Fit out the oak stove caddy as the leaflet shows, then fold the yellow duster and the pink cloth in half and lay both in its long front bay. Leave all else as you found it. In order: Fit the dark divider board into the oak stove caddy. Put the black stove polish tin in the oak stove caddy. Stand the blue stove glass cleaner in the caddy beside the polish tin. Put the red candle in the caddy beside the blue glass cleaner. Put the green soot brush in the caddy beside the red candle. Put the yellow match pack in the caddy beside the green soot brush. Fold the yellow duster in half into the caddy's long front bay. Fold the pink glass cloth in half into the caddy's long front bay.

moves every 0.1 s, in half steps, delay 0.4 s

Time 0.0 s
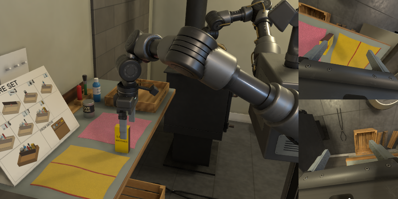C524 R584628638500600500483500402110e643541630 L485624466500600500482500402110e526544420

hold
B501500497
B505500489
R500500500 B510500478
B515500466
R499502504 L497502505 B519499456
B524499446
R503500501 L501500504 B528498438
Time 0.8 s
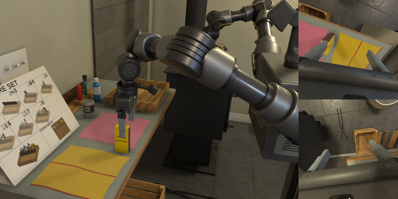C524 R587628639500600500480500402110e645541630 L483624471500600500480500402110e522544423

R502500499 B531498431
L499500503 B532498426
B534498423
R503500501 B536497419
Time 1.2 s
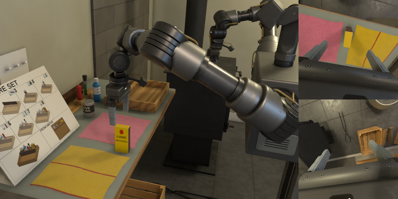C524 R599628646500600500468500405110e654541630 L475624492500600500468500405110e510545437

L503500501 B537497417
B537497418
B535497422
B534497423
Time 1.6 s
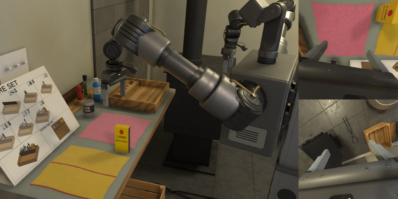C524 R622628654500600500448500415110e672541627 L468624531500600500448500415110e490545468

B532498428
B529498437
R499500498 B526498443
B521499452
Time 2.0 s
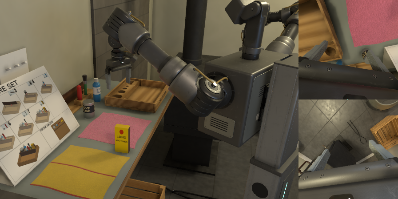C524 R652628657500600500427500432110e695542616 L470624580500600500427500432110e475545518

R499498498 L499498496 B517499463
R497498499 B512499472
B507499482
R496498499 L496500495 B505499495
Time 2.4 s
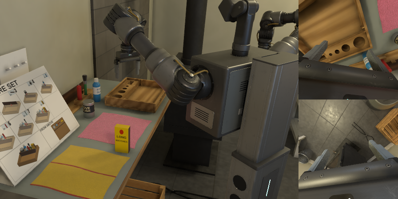C524 R669628656500600500417500444110e704542609 L478624607500600500417500444110e472545542

B511499511
R497498499 B520500524
B523500529
B516500521
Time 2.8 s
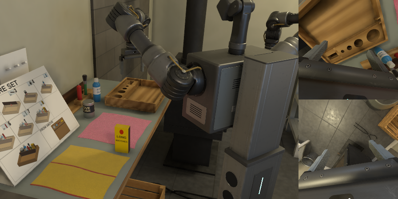C524 R676628654500600500414500450110e709541604 L482624619500600500414500450110e473545557

hold
hold
L511488490
hold
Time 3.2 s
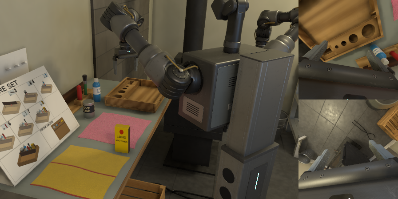C524 R663628665500600500417500445110e701541615 L472625619500600500417500445110e467545557

hold
hold
hold
hold
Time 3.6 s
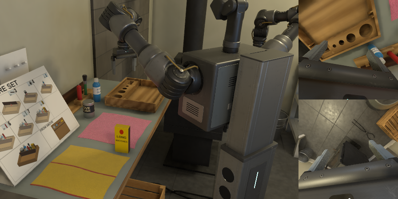C524 R663627665500600500417500444110e698541619 L472623617500600500417500444110e465545556

hold
hold
L492502501500508500460
L486500496498518501460
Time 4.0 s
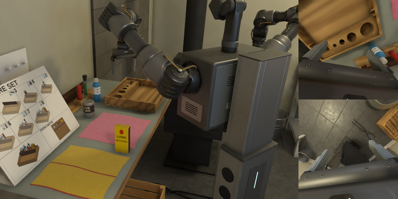C524 R662628666500600500417500444110e698541618 L471624618500600500417500444110e465545557

L475498489498536501460
L466498486496552501460
L457500485494564502460
L456500487495572504467
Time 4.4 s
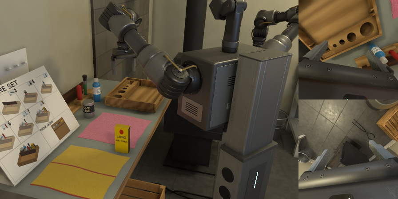C524 R662628666500600500417500444110e698541618 L470624618500600500415500447101e465545556

L456498487495572504500e508482493
L457498485495574504500e510480492
L457498485494574502500
L458500487494574502500e497496492
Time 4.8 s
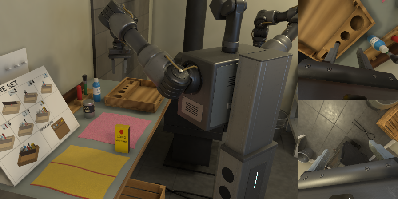C524 R662628666500600500417500444110e698541618 L464624615499600497402498480043e465543555

L458500489494574502500e493500492
L458500489496572501500e489502491
L458500487494572502500e490502489
L458498487495572504500e485504488
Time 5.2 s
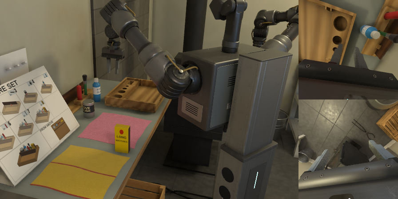C524 R663628666500600500417500444110e698541618 L455624612495600495406497534032e467540554

L456498487495574504500e485504486
L453498486497574503500e480506484
L451500487497574503500e480504479
L451500487497574503500e477506474
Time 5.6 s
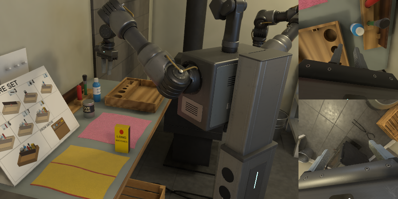C524 R662628666500600500417500444110e698541618 L448624610492600495429497570032e465540553

L451498487499574504500e473506471
L451498487501574504500e468510466
L452500489501572504500e466512461
L452500489503574503500e461516460
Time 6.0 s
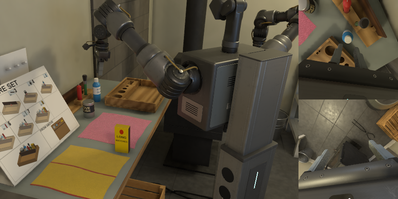C524 R662628666500600500417500444110e698541618 L439624608488599498470498596032e462541549

L456500489504574505500e461520458
L458500489504574505500e465518457
L461500490506574504500e468518460
L461498492505574503500e471520463
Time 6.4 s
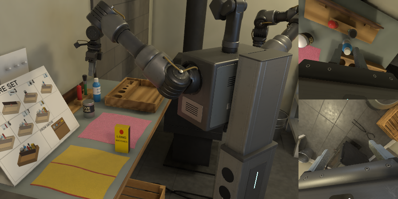C524 R663628666500600500417500444110e698541618 L429623605486599505519498598032e456543543

L461498492505574503500e471524470
L461498492504572505500e478520472
L463500489504572505500e480522479
L463500489506574504500e485518486
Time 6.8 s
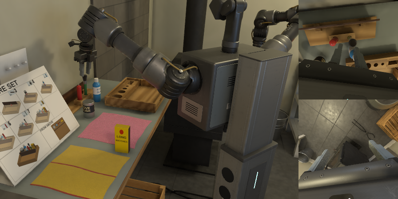C524 R662628666500600500417500444110e698541618 L421623603488598514563496577032e449546535

L461498490505574503500e489520493
L460498488506574504500e494514506
L460500486504570505500e500514519
L463500489503564503500e507512527
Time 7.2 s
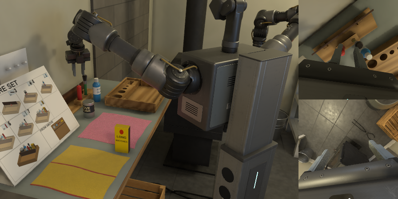C524 R662628666500600500417500444110e698541618 L414623601494598521592497539032e445551530

L472498490503548503500e506512530
L481498494503534501500e507506521
L491500497501516502500
hold
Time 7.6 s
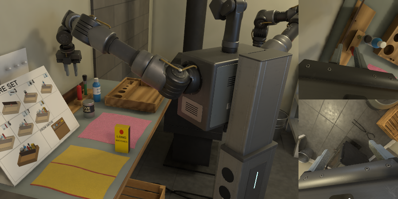C524 R662628666500600500417500444110e698541618 L405623598504597525599499487032e444554532

hold
L500500500500500500500
hold
hold
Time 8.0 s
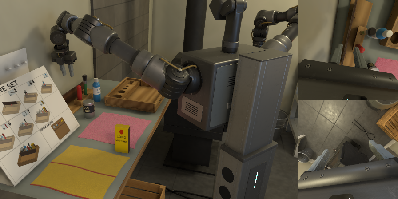C524 R662628666500600500417500444110e698541618 L403623598507597525596500472032e445555535

L501510502500500500487
L502526506
L504550511e486536503
L504570518500502500500e484550508
L504578520
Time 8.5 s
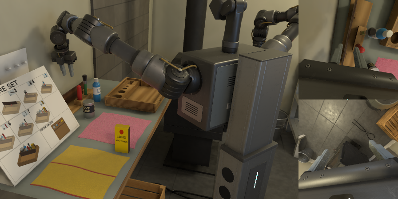C524 R662628666500600500417500444110e698541618 L403623598507597525596500472032e445555535

L504574518
L506566517
L505558515e493544511
L504548511e496538512
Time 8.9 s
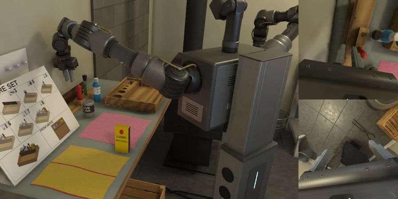C524 R663628666500600500417500444110e698541618 L404633600507597525596500472019e443561536

L503536508e496528506
L502520506
hold
hold
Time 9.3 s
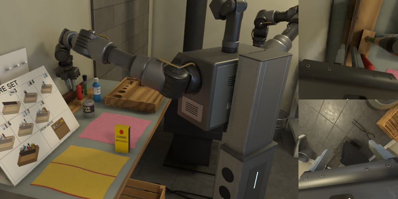C524 R663628666500600500417500444110e698541618 L405646603508597525596500472019e441569538

L500498500500500500481
hold
hold
L499500498
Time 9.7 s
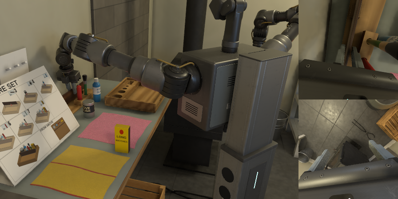C524 R662628666500600500417500444110e698541618 L405649604507597525596500472019e441573539

hold
hold
hold
L500486500
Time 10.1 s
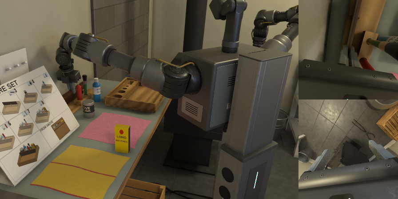C524 R662628666500600500417500444110e698541618 L405649604508597525596500472005e441573539

L500470500
L502448499
L504434499
L509416497
L518404496
L525394494
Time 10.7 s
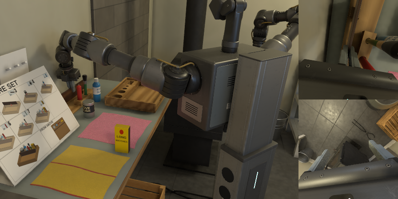C524 R662628666500600500417500444110e698541618 L405646604508597525596500472005e441571539

L531386492
L540388495502500499500
L556396498e523430475
L578424508e517438463
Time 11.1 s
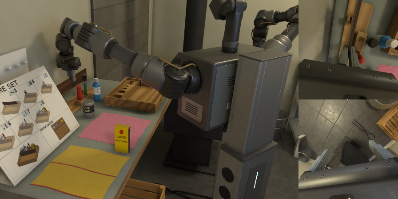C524 R662628666500600500417500444110e698541618 L407630604507597525596500472005e444563539

L599454518e512454460
L612494526502500499500e498482467
L613520530e491502478
L612538532
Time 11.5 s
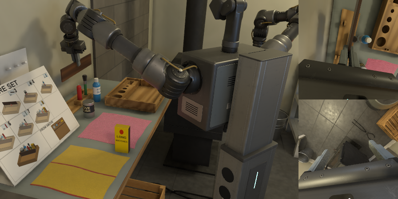C524 R662628666500600500417500444110e698541618 L416609603507596526596500472005e448549536

L610542533501500497500
L610544533
L610542533
L612544532
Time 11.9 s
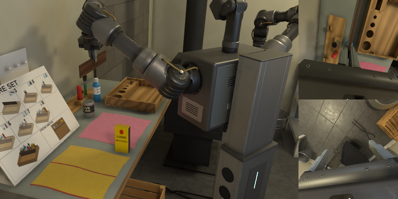C524 R663628666500600500417500444110e698541618 L437608608507596526596501472005e449544530

L609544531501500497500
L609546531
L601546530
L582552524
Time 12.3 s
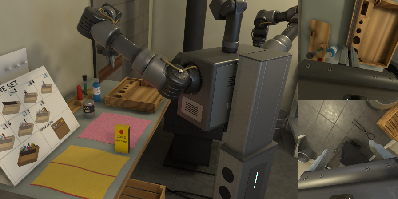C524 R662628666500600500417500444110e698541618 L458616615507596527596500472005e448547533

L554556516
L528552508502500499500
L509542501
L499524498
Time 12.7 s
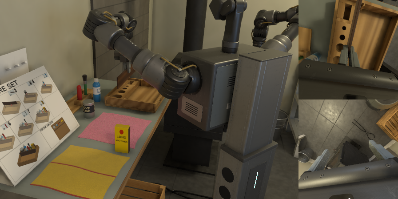C524 R662628666500600500417500444110e698541618 L478625621508596527596500472005e451551543

hold
hold
hold
L501500502
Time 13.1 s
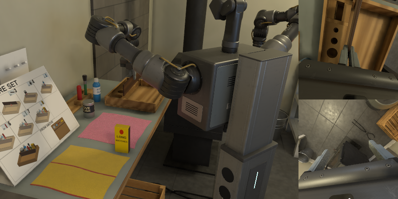C524 R662628666500600500417500444110e698541618 L483635623508596528596500472005e451558549

L501504502
L501508502
L500510500
L498512501
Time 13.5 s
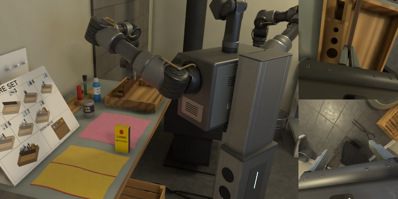C524 R663628666500600500417500444110e698541618 L483635623508596528596500472005e451558549

L497510497
L497506492
L497504492
L501508496498502501500
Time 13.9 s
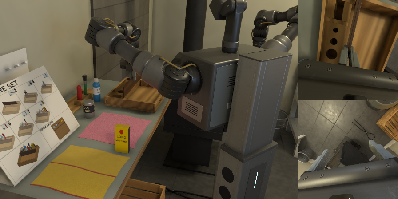C524 R663628666500600500417500444110e698541618 L483637623508596528596500472005e451559549

L500512500
L500514500
L500512500
L500512500498500501500
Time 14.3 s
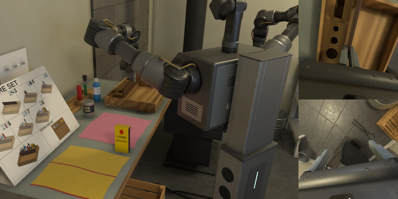C524 R662628666500600500417500444110e698541618 L483638622508596528596500472005e450560549

L500512500
L501512502496500501500
L501512502
L501512502498500501500
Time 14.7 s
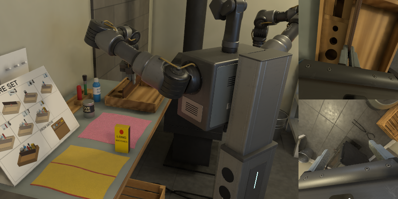C524 R662628666500600500417500444110e698541618 L483641623508596527596500472005e450561550

L500512500
L500512500
L500512500
L500512500
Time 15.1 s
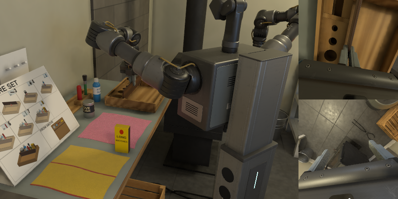C524 R663628666500600500417500444110e698541618 L483644623507596525596500472005e451562551

L502512499
L502512499
L500508500
L500504500
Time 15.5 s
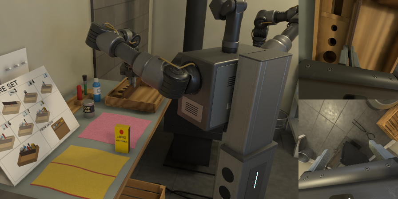C524 R662628666500600500417500444110e698541618 L483646623507597525596500472005e451564552

hold
hold
L499500498500500500510
L499500498500500500509
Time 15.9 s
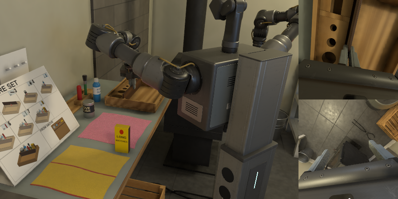C524 R662628666500600500417500444110e698541618 L483648623507597525596500472005e451565553

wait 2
L500496500
L499484496
L497466492
L496446487
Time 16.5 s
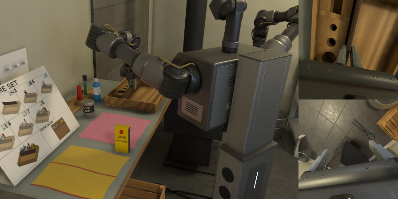C524 R662628666500600500417500444110e698541618 L483648623507597525596500472014e451565553

L491434478500498500500
L482434466498492501500
L472442453496482499500
L456452439493472498500
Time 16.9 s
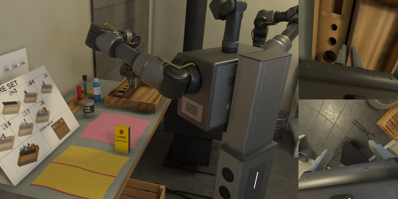C524 R662628666500600500417500444110e698541618 L483644622507597525596500472014e451562551

L444460428493464498500e475472432
L440466421493460498500e482462426
L439466419493458498500e487458422
L442466420491458499500e494454424
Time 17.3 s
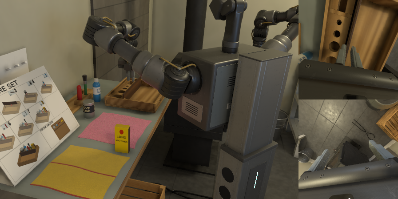C524 R663628666500600500417500444110e698541618 L480633616506597525597500477014e449556545

L441466423491460499500e496460425
L441466423491460499500e499464427
L441466423493460498500e501468426
L442464420491458499500e502474430
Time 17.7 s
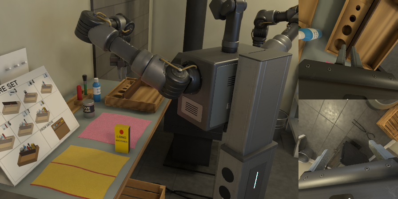C524 R662628666500600500417500444110e698541618 L467625600501598521600498506014e445548527

L442464420492460501500e507470432
L443466422492460501500e510474434
L443466424493460498500e507480439
L446468425493462498500e508484442
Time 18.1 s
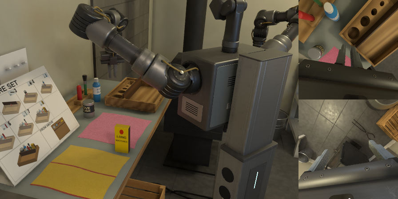C524 R662628666500600500417500444110e698541618 L456619585497599516595497532014e445542512

L450470432493466498500e513480451
L464478449494476500500e512484467
L477484468496484501500e508490480
L489492487
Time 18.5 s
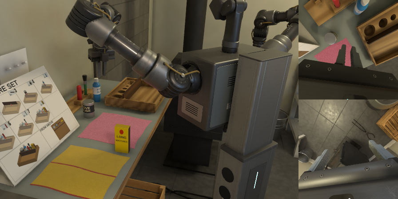C524 R663628666500600500417500444110e698541618 L447613571495599511584498554014e446538502

L496498495498496501500
hold
L500500500
hold
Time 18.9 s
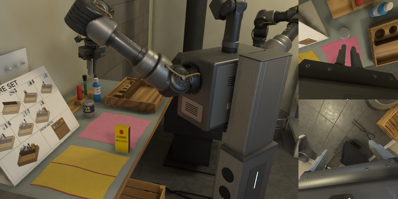C524 R662628666500600500417500444110e698541618 L439608561494600507573500568014e448536495

B500500504
B500500513
B500500525
L497502497 B500500538
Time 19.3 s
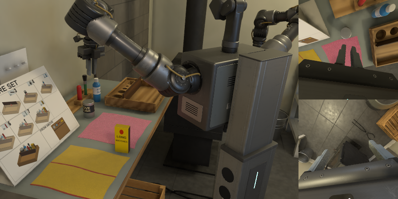C524 R662628666500600500417500444110e698541618 L439608560494600506572500570014e448535495

R496498499 B500500549
B500500559
L499500498 B500500566
R498500501 B500500572
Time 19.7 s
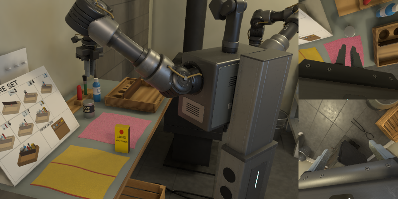C524 R653628670500600500421500439110e692541625 L437608551493600505567501574014e450535486

L501498497 B501500576
B501500579
L499500498 B500500582
B500500580
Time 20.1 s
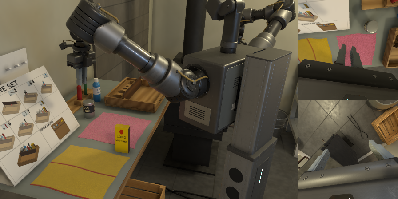C524 R628628679500600500431500427110e677541638 L434608525493600504555501584014e456536467

B501500577
B501500572
B500500566
B500500557
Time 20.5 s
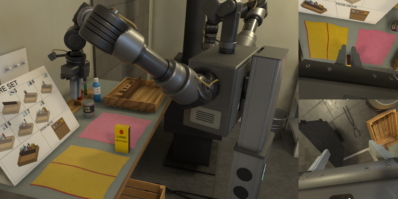C524 R591628684500600500450500413110e648541655 L437608490492600502534500594014e472536439

B501500546
L501498502 B501500536
R503500501 B500500525
L499500504 B500500513
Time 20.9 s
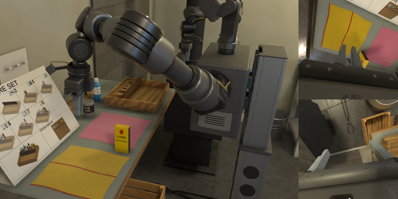C524 R558628681500600500469500405110e618541665 L446608459492600501514500599014e492536416

R505500503 L501500504
hold
hold
hold
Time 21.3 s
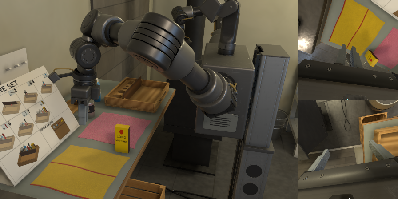C524 R542628677500600500478500402110e602541667 L453608446492600500505500600014e504536406

L499500498
hold
hold
hold
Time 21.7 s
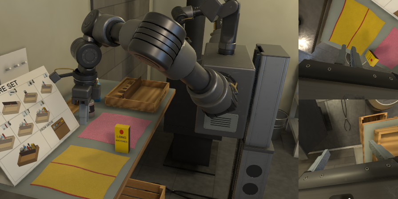C524 R543628677500600500478500402110e602541667 L453608447492600500505501600014e505536406

R498492494497498505466
R497482486495496510500e523490488
R495466472487492519500e546486479
R492454458482488527500e567500480
R486444444477480537500e587528488
